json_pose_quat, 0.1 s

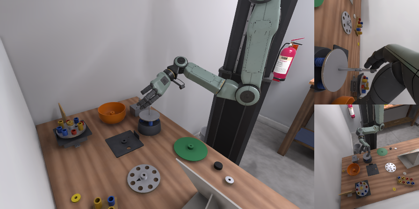R 317 -354 1017, 41 -62 -67, 89 44 13, 86, tips 19 2 149, 30 108 150, 8 106 150, -13 48 80. Base. Camera 885 104 1401, -73 -49 -48, -57 82 3
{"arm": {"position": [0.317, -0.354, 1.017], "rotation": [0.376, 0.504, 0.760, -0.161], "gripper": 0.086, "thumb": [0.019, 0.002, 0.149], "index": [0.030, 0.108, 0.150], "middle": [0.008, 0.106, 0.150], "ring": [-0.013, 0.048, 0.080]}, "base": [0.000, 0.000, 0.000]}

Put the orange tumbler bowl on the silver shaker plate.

{"arm": {"position": [0.323, -0.381, 1.024], "rotation": [0.331, 0.535, 0.764, -0.145], "gripper": 0.067, "thumb": [0.019, 0.013, 0.149], "index": [0.030, 0.097, 0.150], "middle": [0.008, 0.095, 0.150]}}
